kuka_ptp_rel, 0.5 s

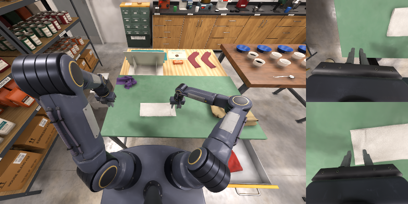R joints 38 74 57 91 95 -71 49, 513 -187 843, 0 4 -100, 0 100 4, 35. L joints -26 32 -47 106 5 46 -23, 437 294 991, 0 0 -100, -9 -100 0, 14. Torso joints 587. Base. Head 0 55. Camera 46 0 1590, 57 0 -82, 0 -100 0

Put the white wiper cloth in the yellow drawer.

R: PTP_REL {A1 -0.17, A2 0.44, A3 -0.34, A4 -0.37, A5 -0.28, A6 0.29, A7 -0.01}
L: PTP_REL {A1 0.06, A2 0.09, A3 0.07, A4 0.02, A5 0.05, A6 -0.10, A7 -0.01}
